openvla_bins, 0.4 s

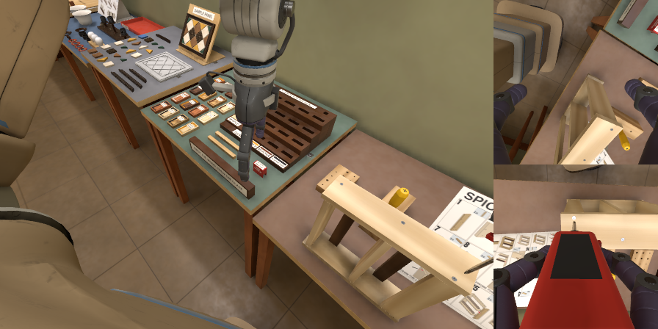R 373 99 313, -1 66 75, -69 -55 48, 34, tips 0 -27 145, 0 24 146. L 12 -24 447, 1 67 74, 26 -71 65, 100, tips 0 59 146, 0 -58 146. Base. Camera 739, 0 -67 -74

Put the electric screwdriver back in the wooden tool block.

126 128 127 128 128 128 39 128 128 128 128 128 128 126 128 128 128 128 128 202 128 128 128 128 128 128 131 124 131
